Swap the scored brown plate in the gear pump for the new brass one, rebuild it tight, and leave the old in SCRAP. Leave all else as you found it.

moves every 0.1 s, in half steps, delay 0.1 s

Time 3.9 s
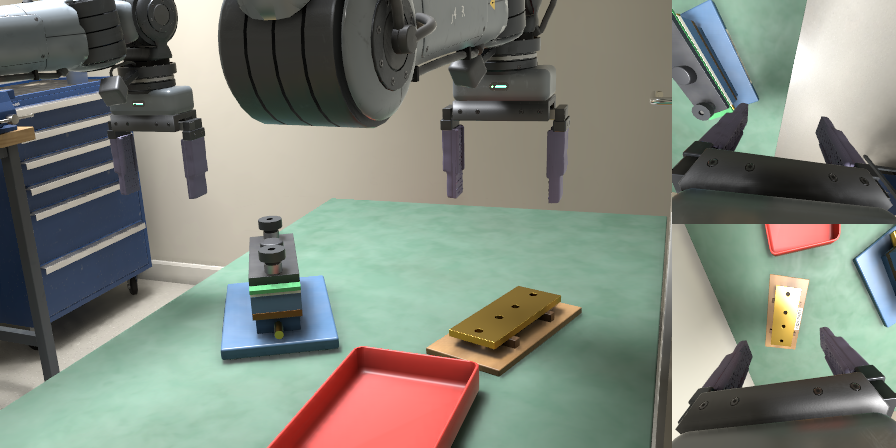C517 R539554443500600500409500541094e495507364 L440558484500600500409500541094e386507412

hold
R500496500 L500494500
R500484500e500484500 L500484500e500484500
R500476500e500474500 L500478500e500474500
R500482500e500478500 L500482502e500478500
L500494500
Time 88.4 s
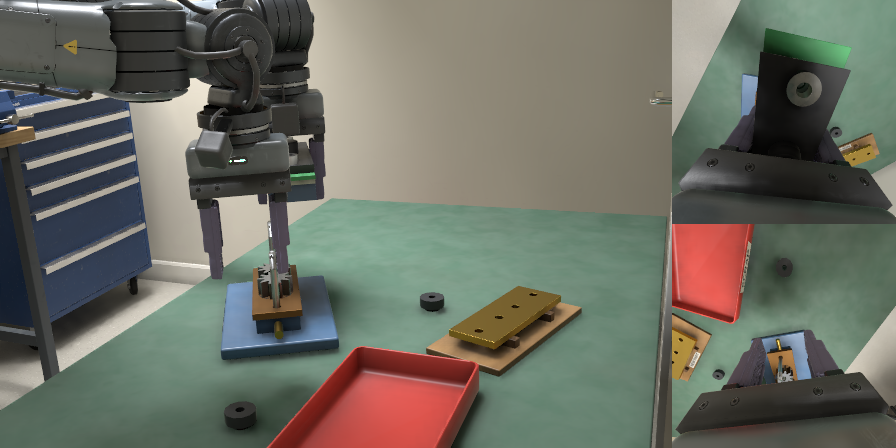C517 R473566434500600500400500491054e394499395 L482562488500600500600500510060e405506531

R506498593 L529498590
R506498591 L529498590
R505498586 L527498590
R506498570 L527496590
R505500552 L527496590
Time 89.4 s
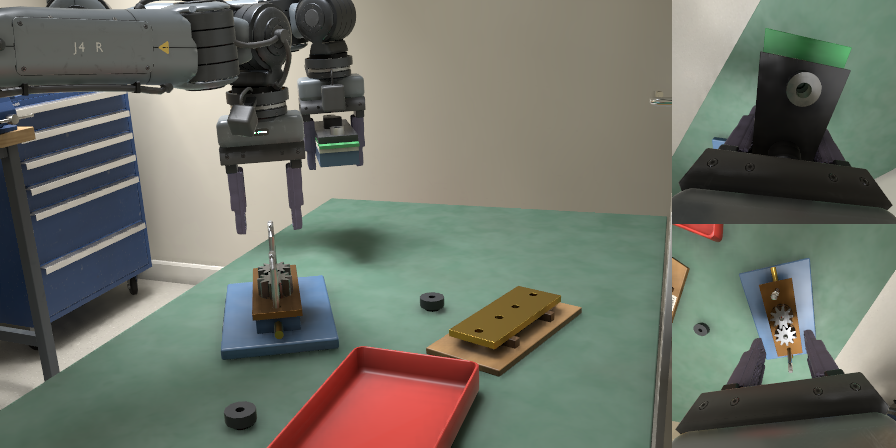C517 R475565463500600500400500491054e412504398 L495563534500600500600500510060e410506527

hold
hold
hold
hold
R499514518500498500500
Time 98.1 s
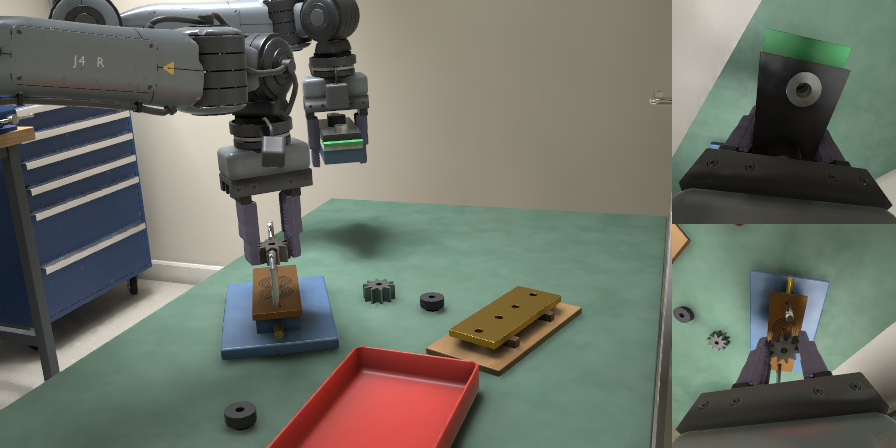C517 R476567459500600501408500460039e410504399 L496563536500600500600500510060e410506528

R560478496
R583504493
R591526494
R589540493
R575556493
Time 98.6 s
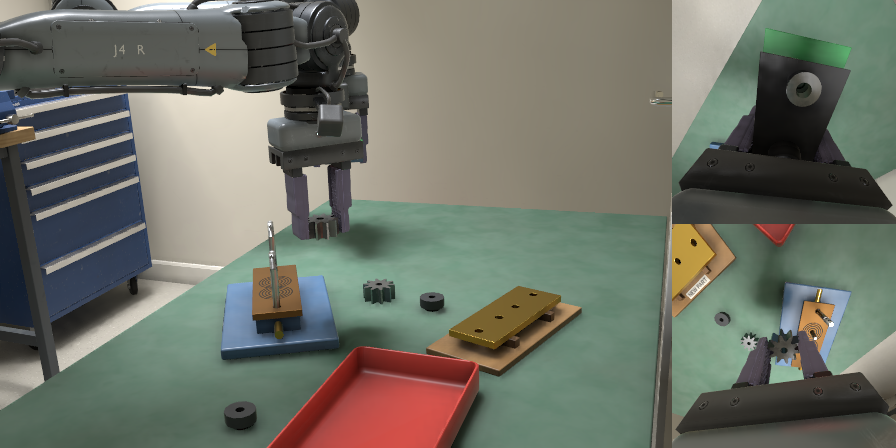C517 R495568458499600500408500460039e423506409 L496563536500600500600500510060e410506528

R556572495
R534582496
R516584497e536498494
R504572498
R500550502
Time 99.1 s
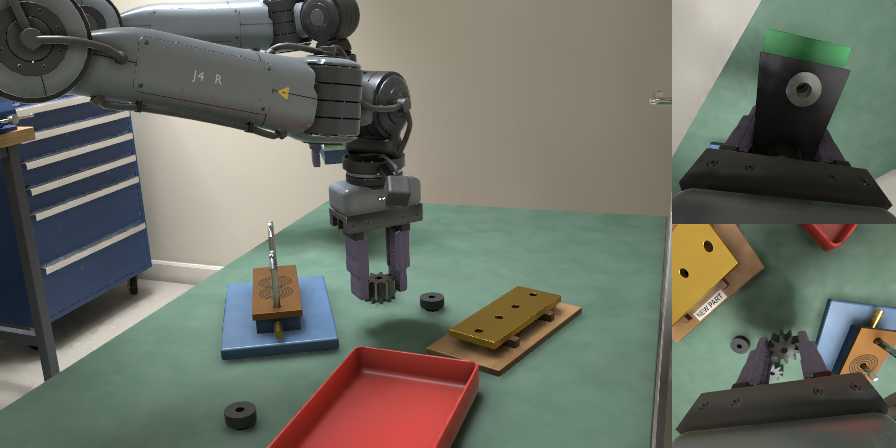C517 R506589456499600500408499460039e436506409 L496563536500600500600500510060e410506528

R500528500
hold
hold
hold
hold
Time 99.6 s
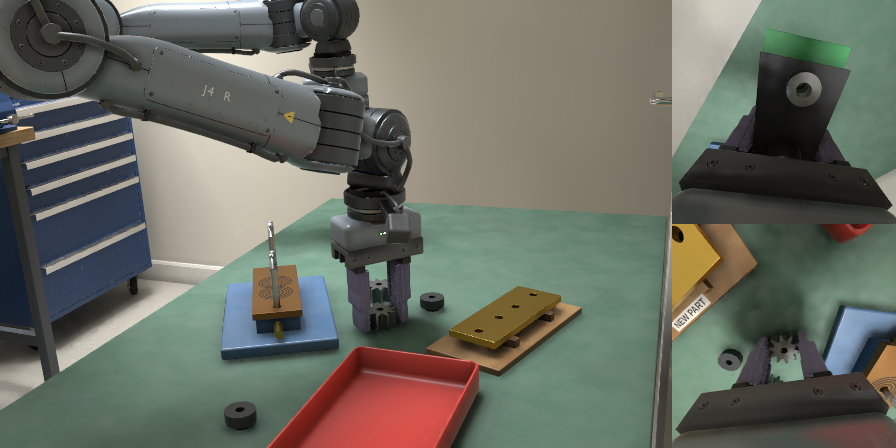C517 R506594456500600500408500460039e437506409 L496563536500600500600500510060e410506528

R502500500500500500529
hold
hold
R500500502
hold
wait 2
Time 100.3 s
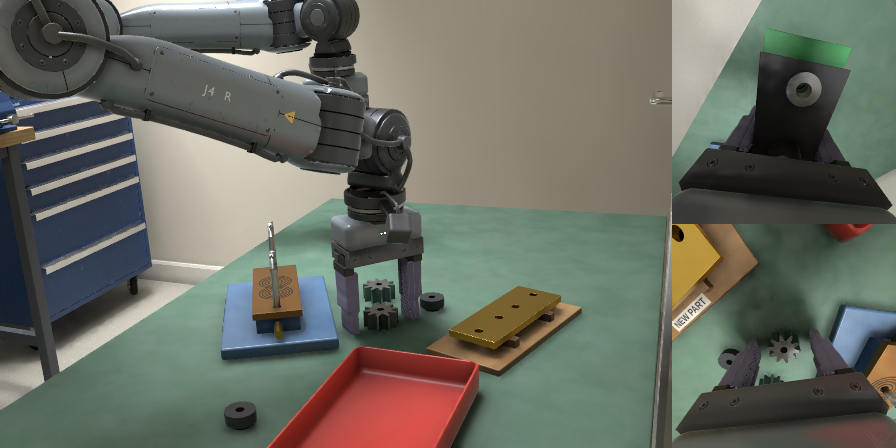C517 R506594456500600500408500460068e437506409 L496563536500600500600500510060e410506528

hold
R500484500
R500458500
R498436500
R492422502500502500500
R482420507500506500500
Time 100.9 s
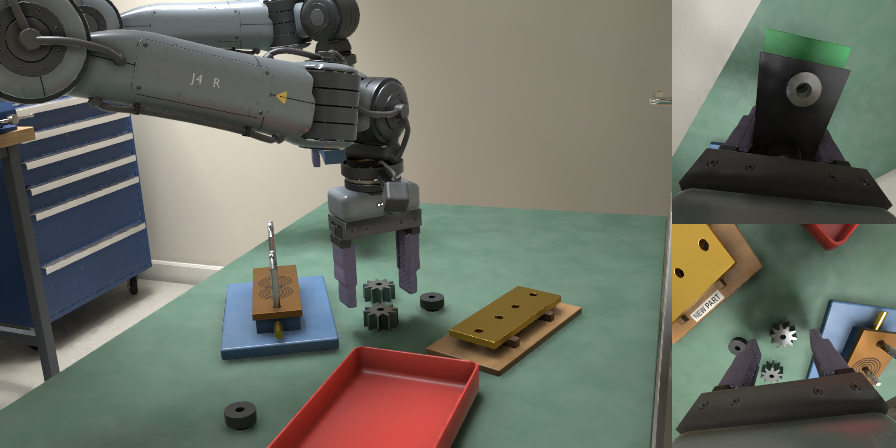C517 R505579457500600501408501461068e432506409 L496563536500600500600500510060e410506528

R463424510500510500500
R443436515500516502500
R425450517500522502500
R413462521500526500500
R407472520498528500500
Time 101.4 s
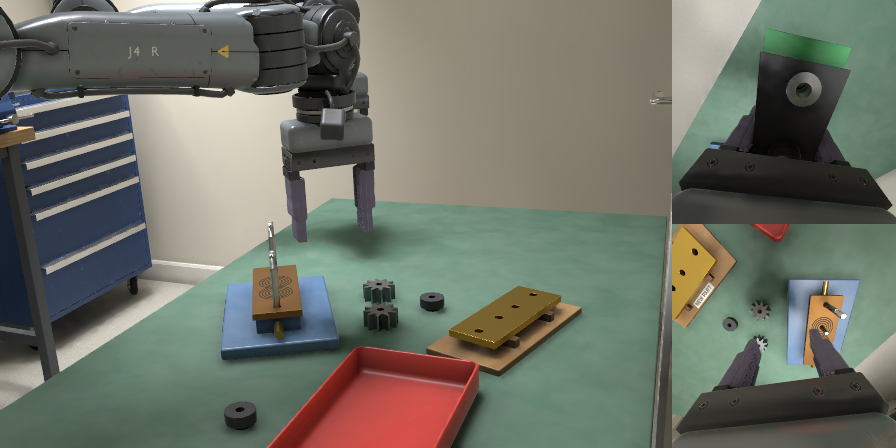C517 R486564461501600501402501480068e416506406 L496563536500600500600500510060e410506528

R419488519500524502500
R443508513500516502500
R469516508500508500500
R490510503500504500500
hold
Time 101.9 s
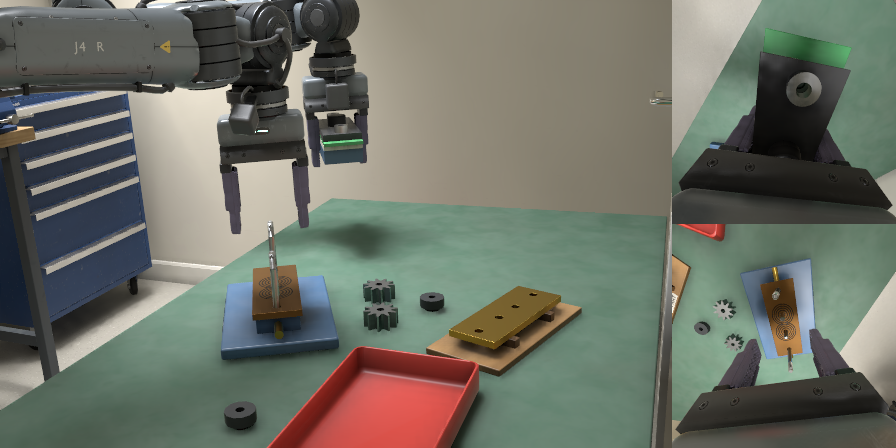C517 R475565463500600500400500490068e412505398 L496563536500600500600500510060e410506528

hold
hold
R500528500
R502558502
R502574502
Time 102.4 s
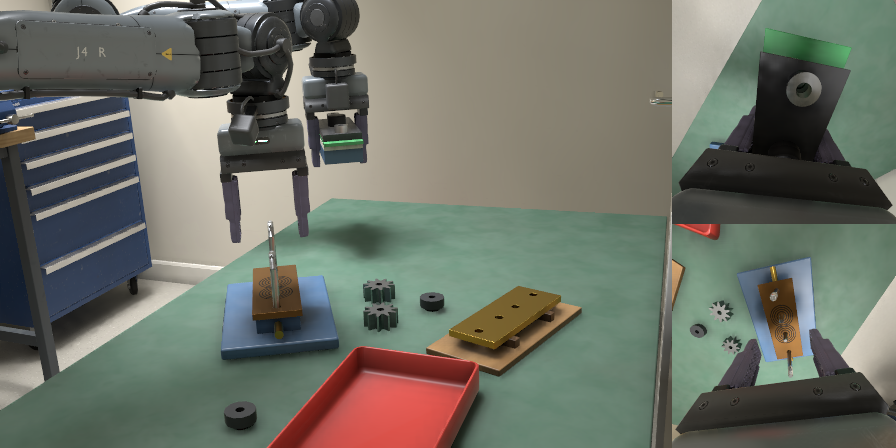C517 R475572463500600500400500491068e414505398 L496563536500600500600500510060e410506528

R502574500
R500560500
R502538500
R502518500
hold
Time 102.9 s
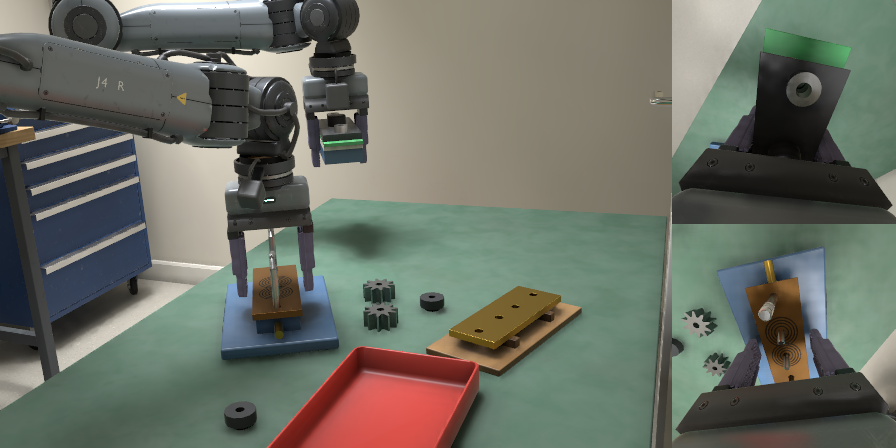C517 R475586463500600500400500491068e418505398 L496563536500600500600500510060e410506528

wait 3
R500500500500500500460
R500500500500500500460
R500500500500500500460
hold
R502500502500500500460
R502500502500500500490
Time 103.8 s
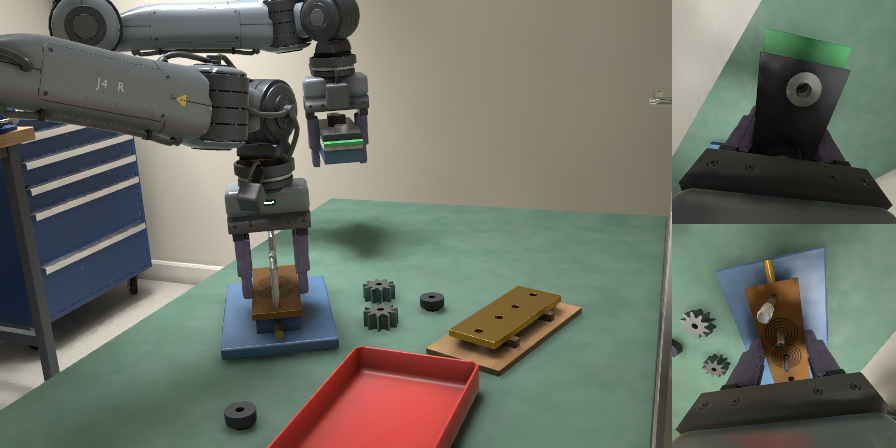C517 R475586463500600500400500491056e418505398 L496563536500600500600500510060e410506528

R502486502500500500490
R502460502500500500490
R502438502
R500428500
R502426500
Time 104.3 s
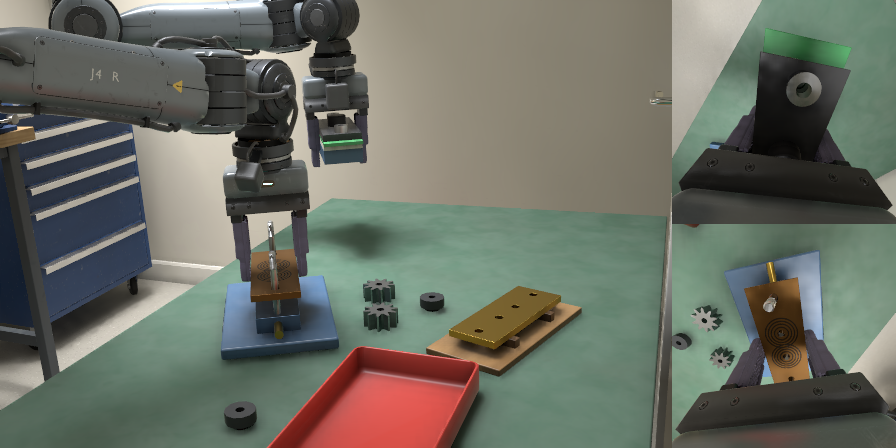C517 R475576463500600500400500491056e414505398 L496563536500600500600500510060e410506528

R502426498
R509442481500504500500
R523468451500510500500
R533488426500514500500
R535498414500516500500
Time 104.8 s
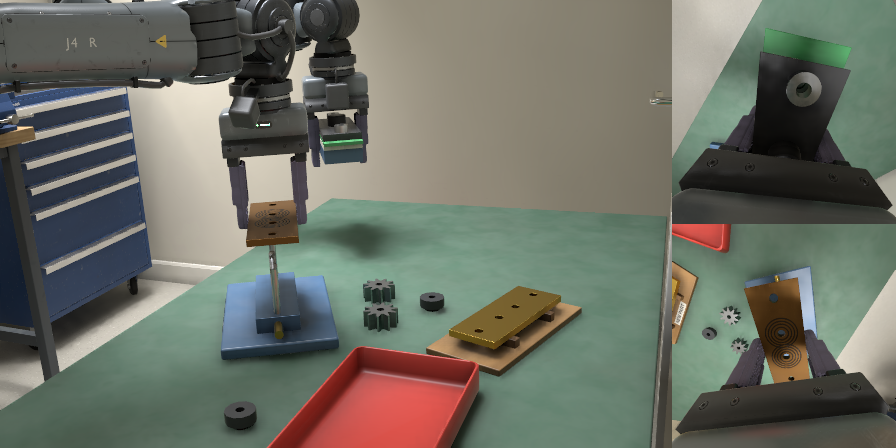C517 R478562456500600500400500496056e407504400 L496563536500600500600500510060e410506528

R537502412500516500500
R539504412500516500500
R540504410500516498500
R538504410498516498500
R538504410498518500500
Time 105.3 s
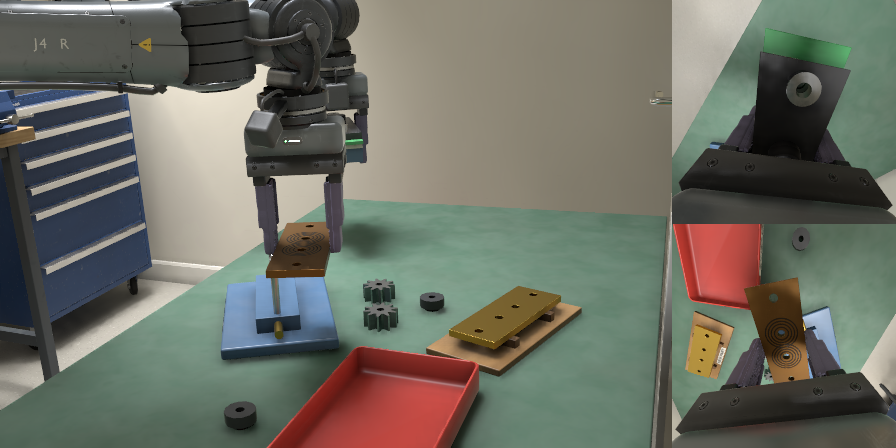C517 R489564429500600501401500512056e402503407 L496563536500600500600500510060e410506528

R542504410500518500500
R541506412500516500500
R539510414498516500500
R535526420498518498500
R530550434500520498500
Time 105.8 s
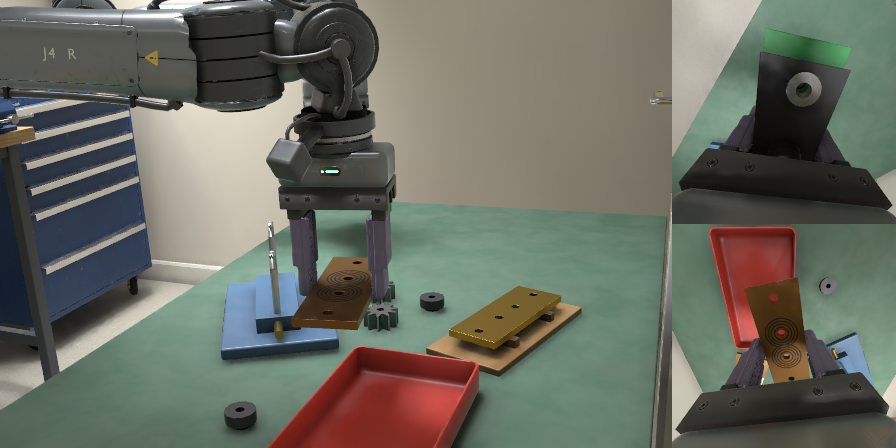C517 R498567407500600500404500527056e410505413 L496563536500600500600500510060e410506528

R521562455500518500500
R513556479500512500500
R506538492
R502516500498502500500
R502500500
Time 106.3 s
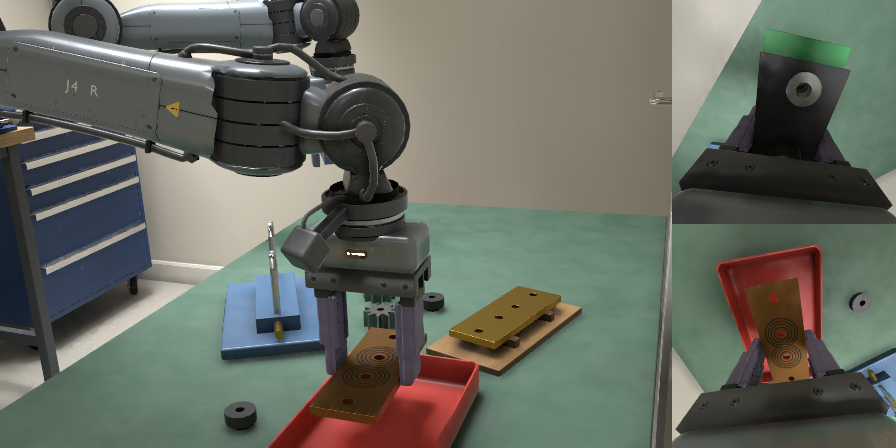C517 R501581399500600500407500538056e414506410 L496563536500600500600500510060e410506528

hold
hold
hold
hold
R504498502
hold
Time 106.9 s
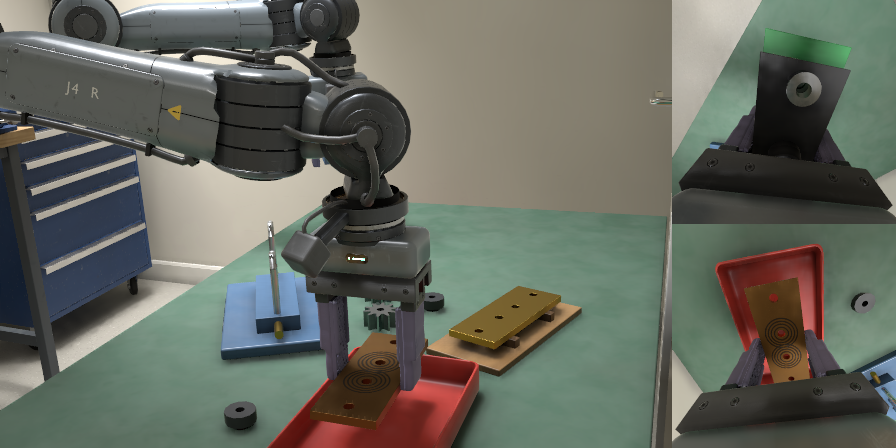C517 R502581399500600500407500538056e415506409 L496563536500600500600500510060e410506528

hold
hold
R504516498500504498500e506500506
R508536496500506498500
R506544500
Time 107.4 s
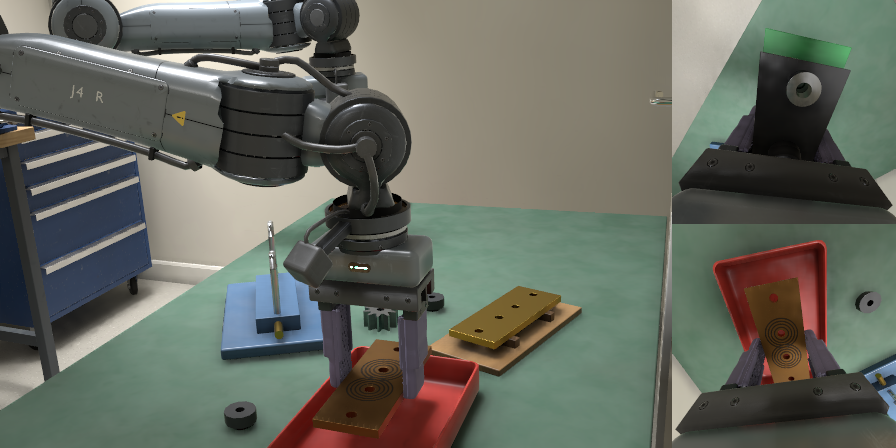C517 R503587399500600500408500540056e416506410 L496563536500600501600500510060e410506528

R504540498
R500530498
R500518500
R502508502
hold
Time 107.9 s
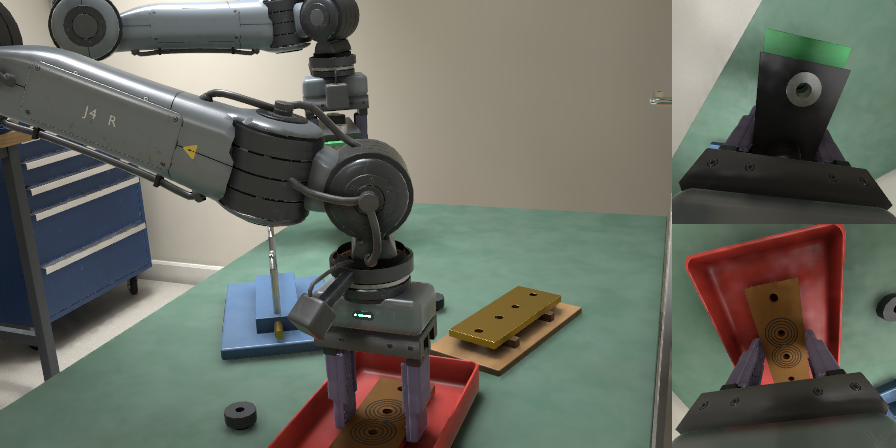C517 R503594398500600500408500540056e419506408 L496563536500600500600500510060e410506528

hold
hold
R502500500500500500512
hold
hold
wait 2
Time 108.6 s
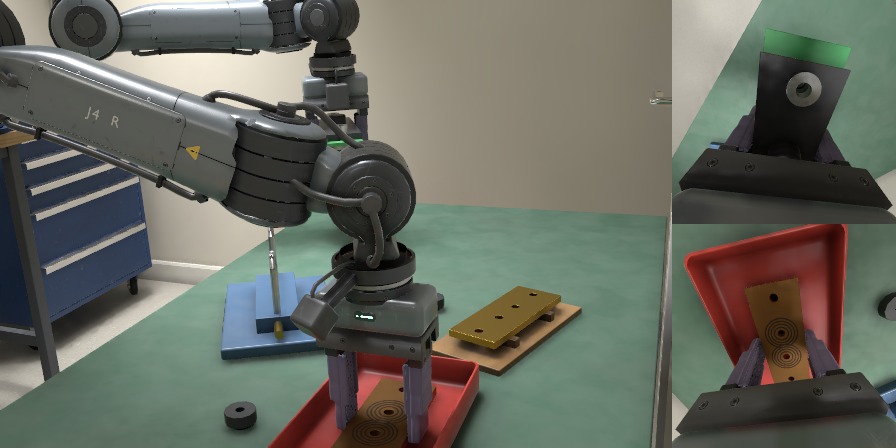C517 R503594398500600500408500540063e419506408 L496563536500600500600500510060e410506528

hold
R500484500
R500456500
R511444515500504500500
R530452538500508500500
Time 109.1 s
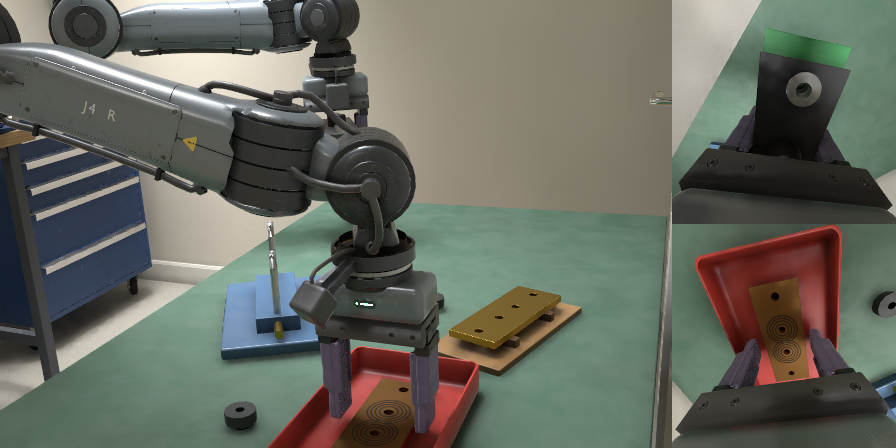C517 R504586399501600500409501541068e417506409 L496563536500600500600500510060e410506528

R550468561502510500500
R562482574500514500500
R567492580500516500500
R565496582500516500500
R565494582500514500500
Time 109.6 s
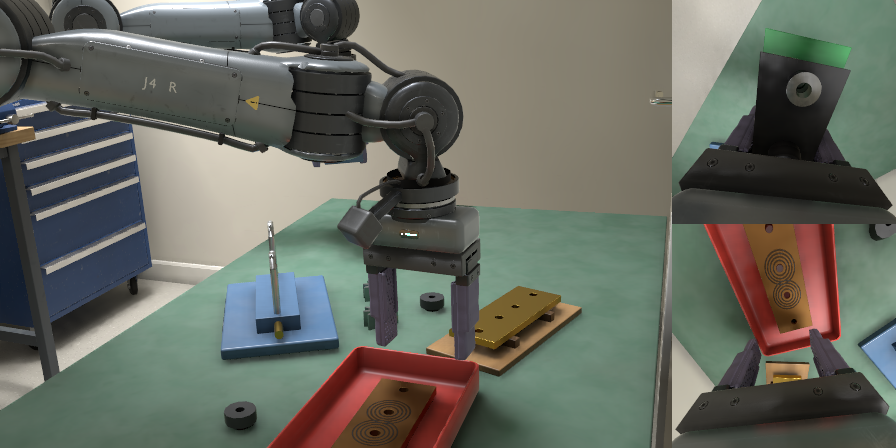C517 R520581419501600500415500553068e431506411 L496563536500600500600500510060e410506528

R565494582500514500500
R567494582502516500500
R567494582502516500500
R560494574500514500500
R549494557500510500500
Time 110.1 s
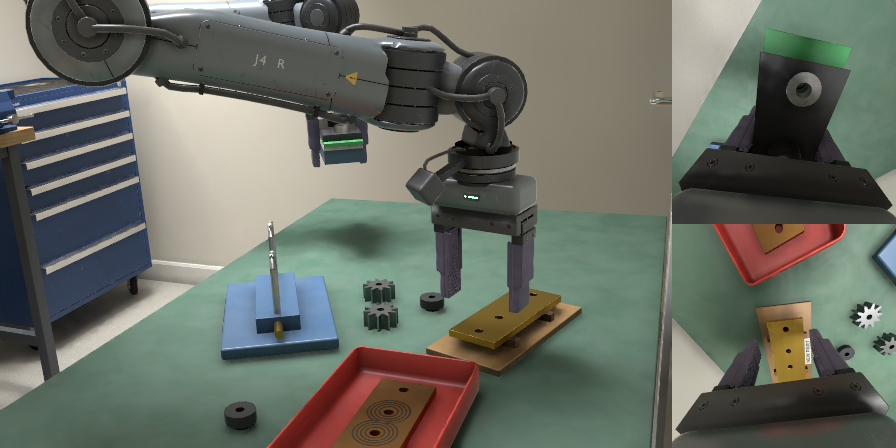C517 R537580441500600500424500565068e453501420 L496563536500600501600500510060e410506528

R530496538500506500500
R513498517
hold
hold
hold
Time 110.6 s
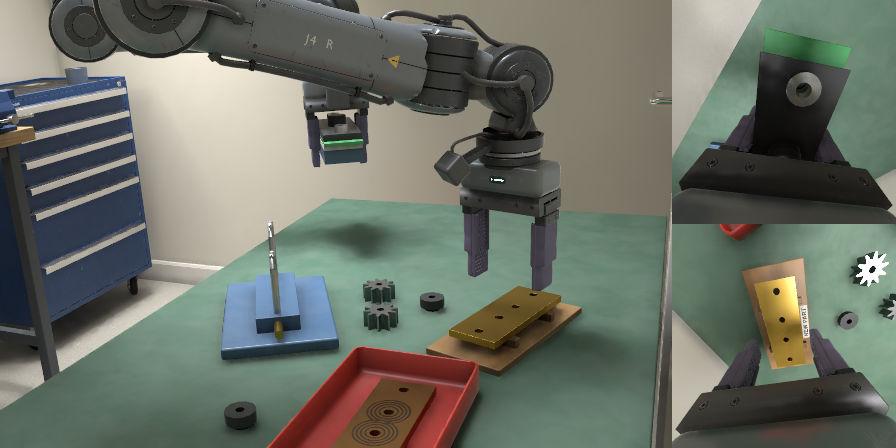C517 R541579446500600500426500567068e458499423 L496563536500600500600500510060e410506528

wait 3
R500500500
hold
hold
R500528500
R498552500
R498550500
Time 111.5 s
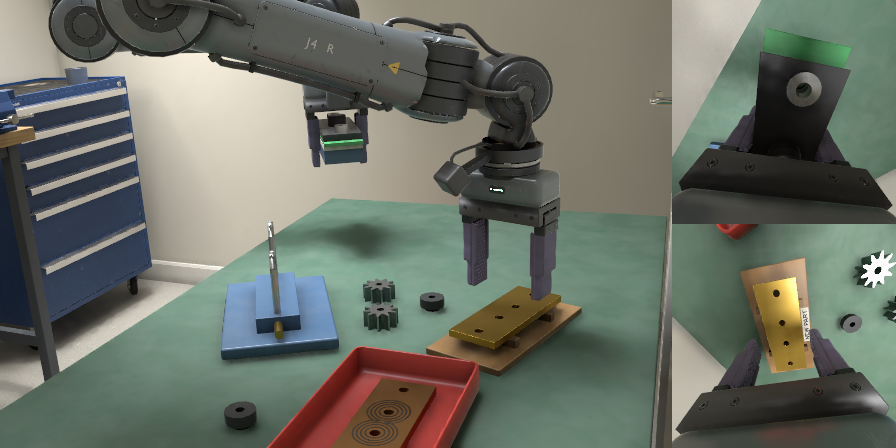C517 R541585446500600500425500567068e459498424 L496563536500600500600500510060e410506528

R502536500
R502518500
R502504500
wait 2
R500500500500500500460
R500500500500500500460
